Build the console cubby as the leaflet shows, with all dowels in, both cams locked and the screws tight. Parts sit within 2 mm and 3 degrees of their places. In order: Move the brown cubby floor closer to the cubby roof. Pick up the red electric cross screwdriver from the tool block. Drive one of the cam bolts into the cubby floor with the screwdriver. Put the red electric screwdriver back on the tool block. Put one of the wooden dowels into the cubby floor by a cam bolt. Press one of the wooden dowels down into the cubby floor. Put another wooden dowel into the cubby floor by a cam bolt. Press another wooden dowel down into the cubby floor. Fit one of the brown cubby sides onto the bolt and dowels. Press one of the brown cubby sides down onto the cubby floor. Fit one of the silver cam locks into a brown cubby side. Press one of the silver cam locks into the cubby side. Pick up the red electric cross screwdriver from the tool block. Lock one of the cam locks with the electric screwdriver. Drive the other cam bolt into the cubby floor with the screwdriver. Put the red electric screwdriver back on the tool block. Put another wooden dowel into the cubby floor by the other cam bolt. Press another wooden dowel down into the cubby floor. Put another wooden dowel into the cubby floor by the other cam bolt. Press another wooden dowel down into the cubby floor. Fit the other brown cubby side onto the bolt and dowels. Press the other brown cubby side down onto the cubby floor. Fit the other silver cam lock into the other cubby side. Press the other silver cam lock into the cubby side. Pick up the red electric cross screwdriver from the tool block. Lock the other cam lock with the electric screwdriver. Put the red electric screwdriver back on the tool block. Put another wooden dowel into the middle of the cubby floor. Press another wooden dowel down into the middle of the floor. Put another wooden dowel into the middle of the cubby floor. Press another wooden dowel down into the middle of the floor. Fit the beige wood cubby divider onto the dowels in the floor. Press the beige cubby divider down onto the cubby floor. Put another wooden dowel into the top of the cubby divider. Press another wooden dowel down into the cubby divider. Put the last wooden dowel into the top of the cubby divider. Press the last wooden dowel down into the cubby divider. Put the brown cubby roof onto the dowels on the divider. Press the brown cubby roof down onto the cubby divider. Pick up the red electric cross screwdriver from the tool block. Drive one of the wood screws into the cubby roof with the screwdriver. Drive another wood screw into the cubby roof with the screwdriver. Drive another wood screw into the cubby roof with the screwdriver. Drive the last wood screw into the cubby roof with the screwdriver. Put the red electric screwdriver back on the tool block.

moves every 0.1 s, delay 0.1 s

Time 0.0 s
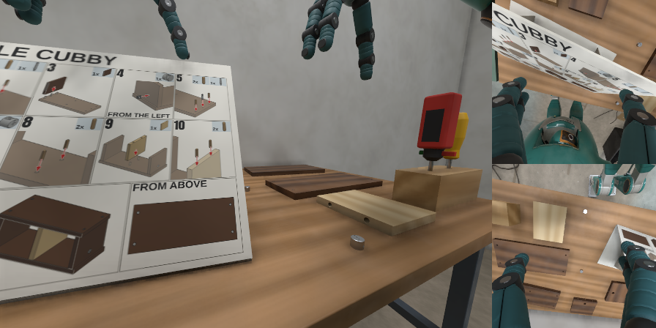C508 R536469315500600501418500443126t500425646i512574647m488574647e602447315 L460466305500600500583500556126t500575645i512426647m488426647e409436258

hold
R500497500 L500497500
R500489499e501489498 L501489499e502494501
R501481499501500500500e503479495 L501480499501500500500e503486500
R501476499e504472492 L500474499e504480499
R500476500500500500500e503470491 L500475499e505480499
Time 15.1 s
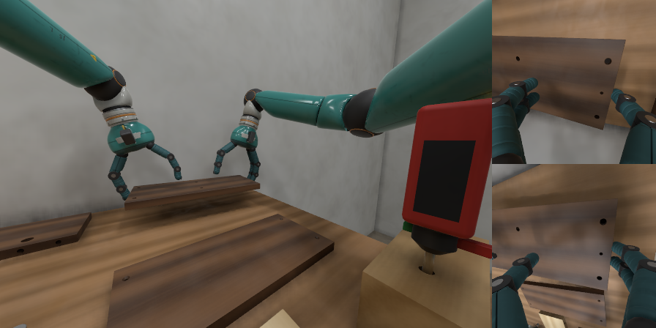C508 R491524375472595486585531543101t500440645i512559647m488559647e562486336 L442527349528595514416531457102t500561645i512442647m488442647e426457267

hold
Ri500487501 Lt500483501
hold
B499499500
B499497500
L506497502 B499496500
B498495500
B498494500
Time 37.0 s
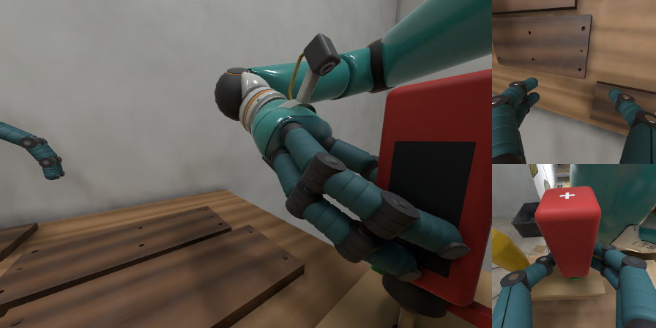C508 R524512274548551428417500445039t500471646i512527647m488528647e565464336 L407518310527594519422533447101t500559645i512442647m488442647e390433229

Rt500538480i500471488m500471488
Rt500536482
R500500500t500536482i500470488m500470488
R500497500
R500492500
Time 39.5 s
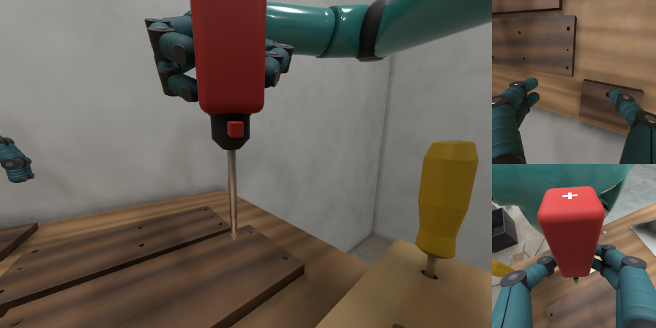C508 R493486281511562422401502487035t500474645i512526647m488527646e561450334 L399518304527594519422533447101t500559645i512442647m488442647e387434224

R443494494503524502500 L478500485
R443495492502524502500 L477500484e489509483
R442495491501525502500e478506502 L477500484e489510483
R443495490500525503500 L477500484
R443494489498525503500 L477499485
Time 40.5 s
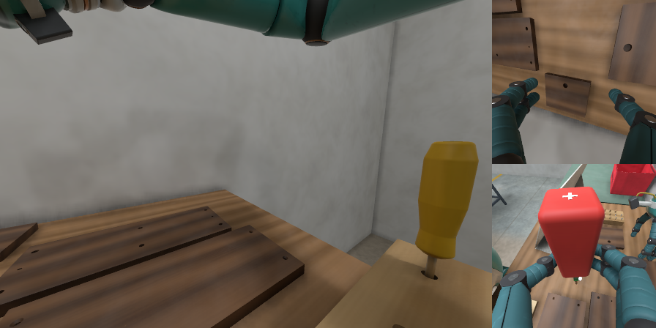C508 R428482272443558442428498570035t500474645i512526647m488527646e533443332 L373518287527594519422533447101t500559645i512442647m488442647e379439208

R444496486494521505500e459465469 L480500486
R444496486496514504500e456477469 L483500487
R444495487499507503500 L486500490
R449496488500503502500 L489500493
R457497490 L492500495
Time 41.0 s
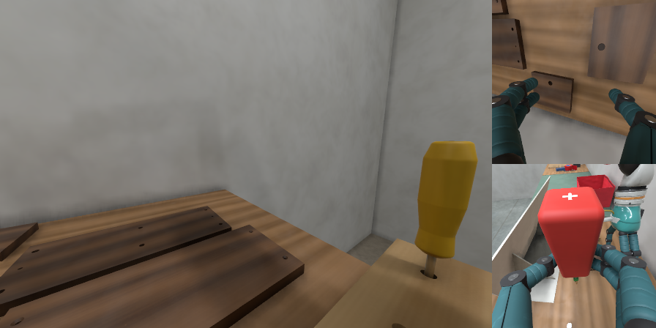C508 R397479265426551455448500586035t500474645i512526647m488527646e510433318 L364518281527594519422533447101t500559645i512442647m488442647e377441204

R468497492 L495499496
R478498494 L496500497
R489498497
L499500499
L500499500
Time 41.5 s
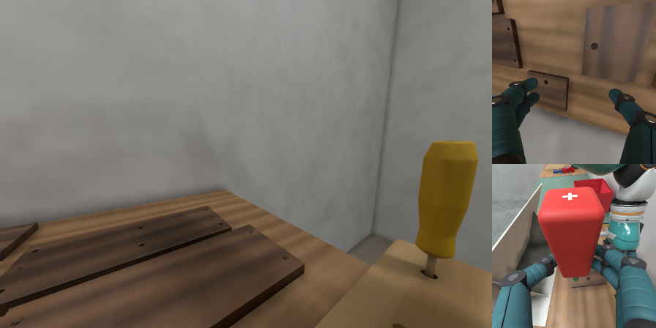C508 R384479262426551456449500586035t500474645i512526647m488527646e497438311 L361518279527594519422533447101t500559645i512442647m488442647e377442203

hold
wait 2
B500501500
B500505500
B500510500
B500516500
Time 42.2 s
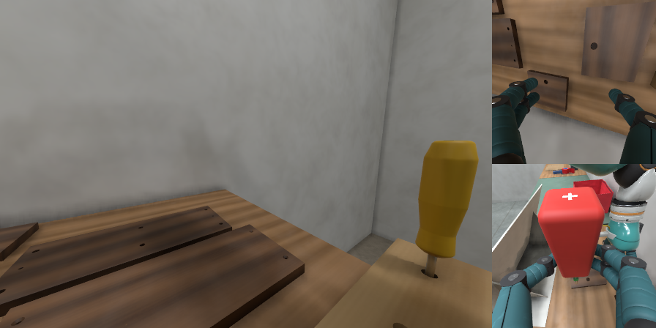C508 R385478262426550456449500586035t500474645i512526647m488527646e497438311 L361517279527595519422533447101t500559645i512442647m488442647e377442202

B499521500
R499500499 B499525500
B500529500
B500532500
B500534500
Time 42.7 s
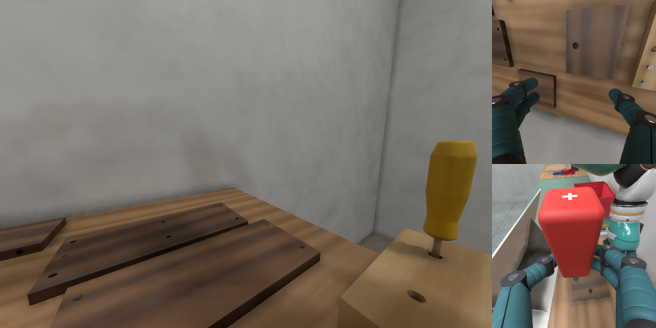C508 R385478261426550456449500586035t500474645i512526647m488527646e497438311 L361517279527595519422533447101t500559645i512442647m488442647e377442203

B499535500
B499536500
B499536500
B500534500
B500532499
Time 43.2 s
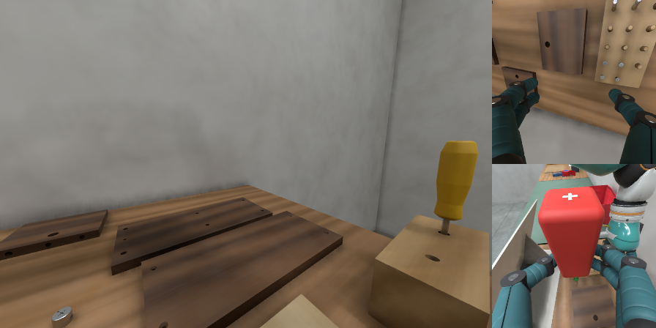C508 R385478261426550456449500586035t500474645i512526647m488527646e497438311 L361517279527594519422533447101t500559645i512442647m488442647e377442203

B500529499
B500526500
B500522501
B499517500
B499512500
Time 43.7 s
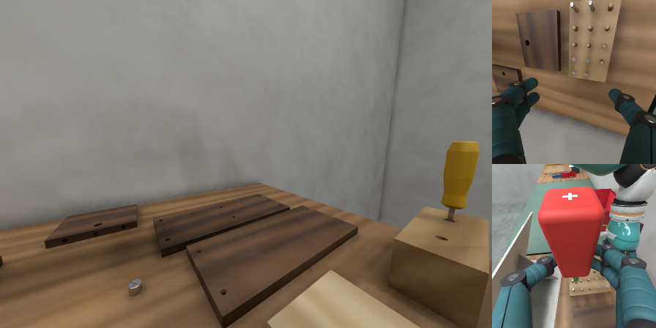C508 R385479261426550456449500586035t500474645i512526647m488527646e498438311 L361518279527594519422533447101t500559645i512442647m488442647e377442203

B500506500
hold
hold
hold
Rt500535484i500469486
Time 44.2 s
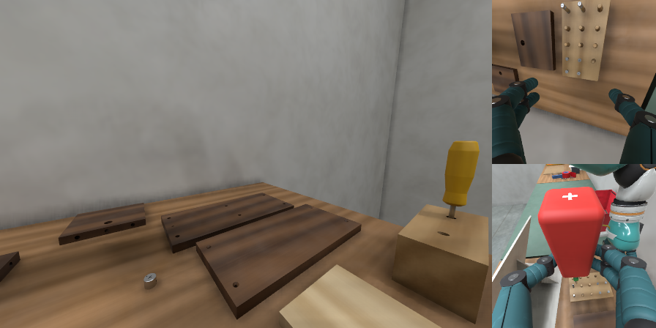C508 R385478262426550456449500586035t500474645i512526647m488527646e497438311 L361517279527594519422533447101t500559645i512442647m488442647e377442202

hold
hold
hold
R499494504
R499492506
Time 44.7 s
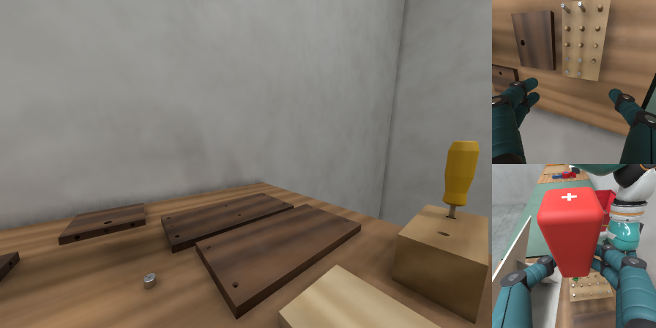C508 R385478262426550456449500586035t500474645i512526646m488526646e497438311 L361517279527594519422533447101t500559645i512442647m488442647e377442203

R503502503
R507516497
R508526492
R507529489
R505524492
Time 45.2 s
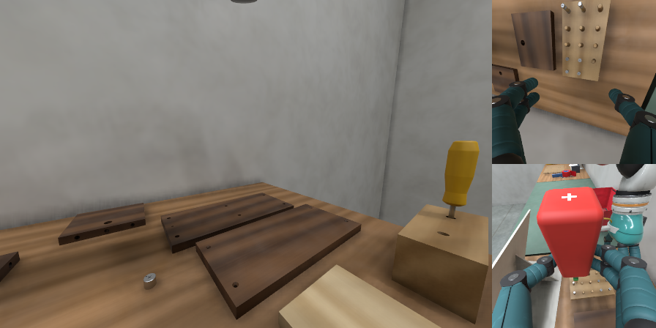C508 R386483261426550456449500586035t500474645i512526646m488526646e498439312 L361517279527594519422533447101t500559645i512442647m488442647e377442203

R502516497
R501508500
hold
hold
R503501503
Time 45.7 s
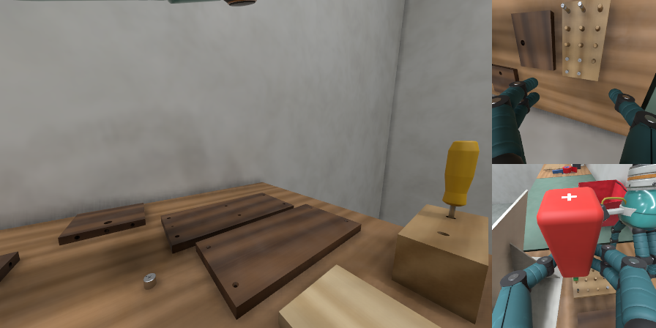C508 R387491259426550456449500586035t500474645i512526646m488526646e497441312 L361517279527594519422533447101t500559645i512442647m488442647e377442203

R505504506
R504506506499500499500
R503507504
R502507502500500500500
R501506500
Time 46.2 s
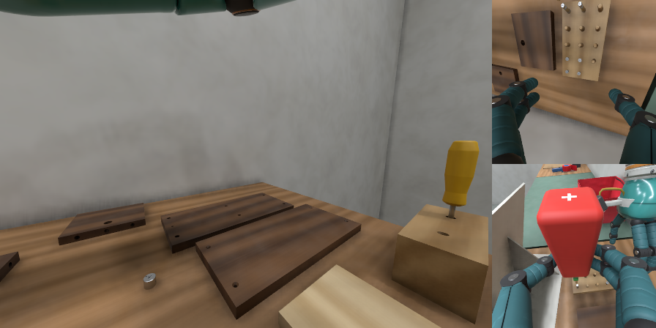C508 R389494261426551456449501586035t500474645i512526646m488526646e498443314 L361517279527594519422533447101t500559645i512442647m488442647e377442203

R500504500
hold
R501499500
hold
hold
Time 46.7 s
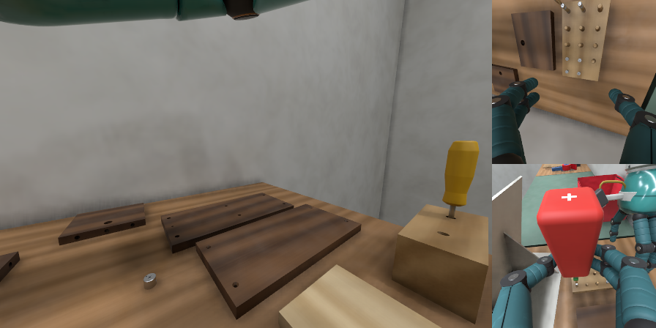C508 R389496262426551456449501586035t500474645i512526646m488526646e498443314 L361517279527594519422533447101t500559645i512442647m488442647e377442203

R500501500
R500503500501500500500
R501505500
R501504499
R501504499
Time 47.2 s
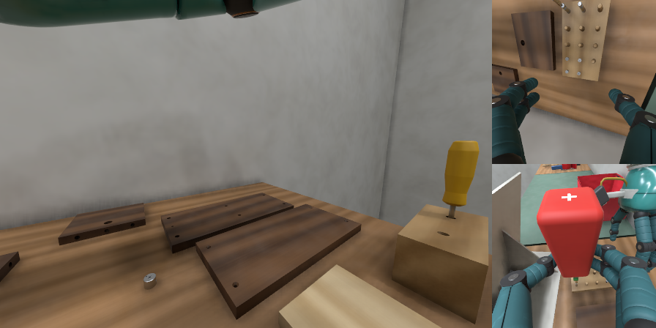C508 R389497262426551456449500586035t500474645i512526646m488526646e498443314 L361517279527594519422533447101t500559645i512442647m488442647e377442203

R500503500
R500503500500500500500
hold
hold
hold
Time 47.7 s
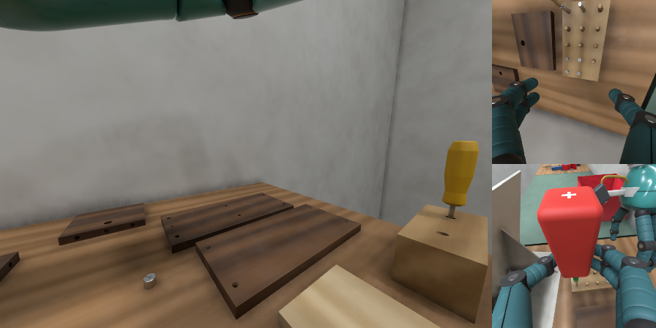C508 R389498262425550456449499586035t500474645i512526646m488526646e497444314 L361517279527594519422533447101t500559645i512442647m488442647e377442203

R501499500
R501495500
R500489500
R499484501
R498481502
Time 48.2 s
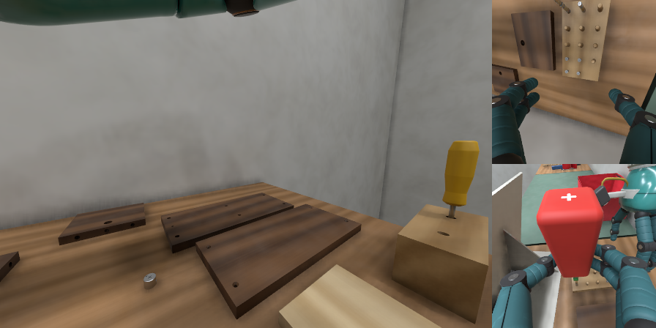C508 R390496261426551456449500586035t500474645i512526646m488526646e498442314 L361517279527594519422533447101t500559645i512442647m488442647e377442203

R498480504
R496485506
R495491507e499501500
R497496504
hold
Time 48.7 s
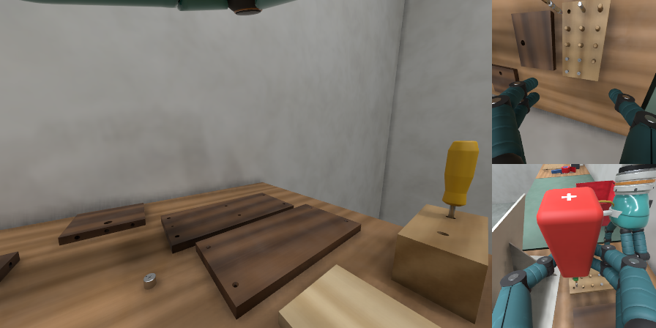C508 R388488264426551456449500586035t500474645i512526646m488526646e499442314 L361517279527594519422533447101t500559645i512442647m488442647e377442203

hold
R505496503500501500500
R511494507500502500500
R522492516500503500500
R534494525500505499500
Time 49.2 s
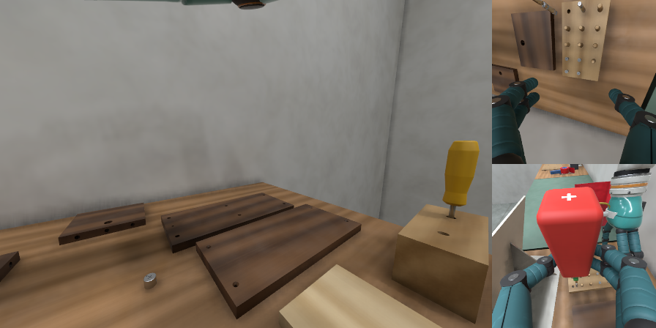C508 R390487265425551457450500587035t500474645i512526646m488526646e501439315 L361517279527594519422533447101t500559645i512442647m488442647e377442203

R543493531500506499500
R547494534500506499500
R548496535501507499500
R548497536501507499500
R548496536500507499500
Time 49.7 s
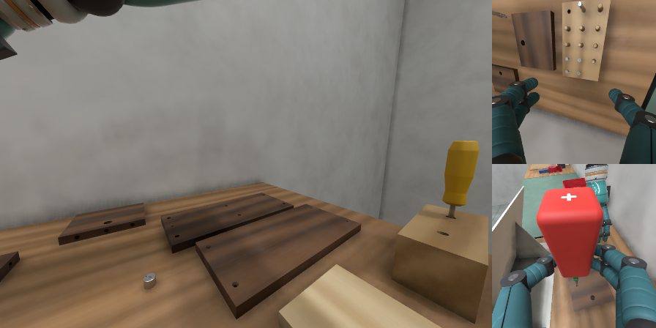C508 R413484282421552466461500592035t500474645i512526646m488526646e525427321 L361517279527594519422533447101t500559645i512442647m488442647e377442202

R548497536500507498500
R547498536500507498500
R547498537500507499500e557508504
R547498538500507499500e558512501
R547499537501507499500
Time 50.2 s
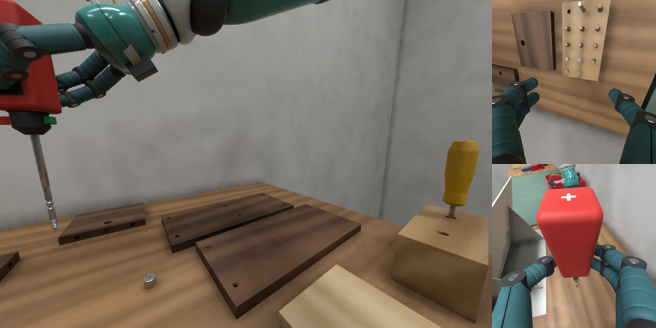C508 R439483302418553477474500596035t500474645i512526646m488526646e556426325 L361517279527594519422533447101t500559645i512442647m488442647e377442203

R547500537501507499500
R547499538500507500500t500535485m500469487
R547499538500507500500
R547500538500507499500
R546500537500507499500
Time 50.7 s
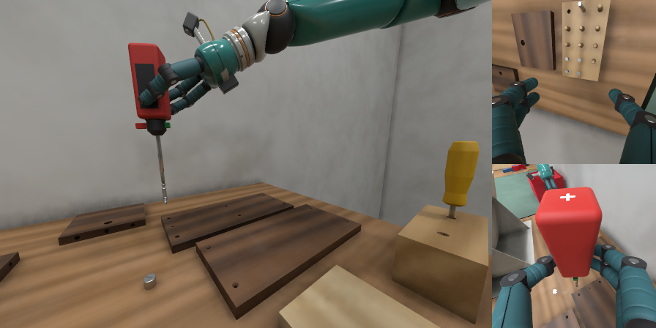C508 R465482323416553489487500599035t500473645i512525646m488526646e587438321 L361518279527594519422533447101t500559645i512442647m488442647e377442203

R546500537500506500500
R547500538500507500500
R546500538500507500500
R546500538500507500500
R546500538500507500500e519514483
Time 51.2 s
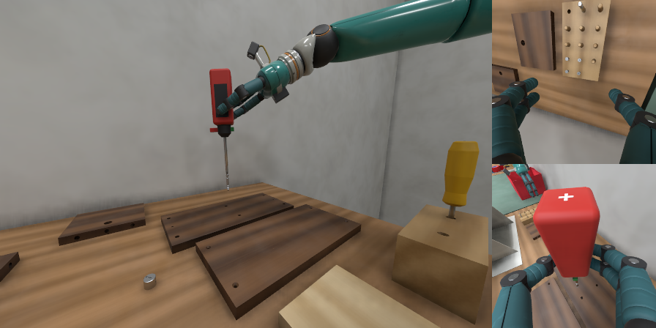C508 R491483343415553500500500600035t500473645i512525646m488525646e606449310 L361518279527594519422533447101t500559645i512442647m488442647e377442203

R546501537500507500500e516515485
R545501537500507501500
R545503538500507501500
R544505537500507500500
R534509531500508500500
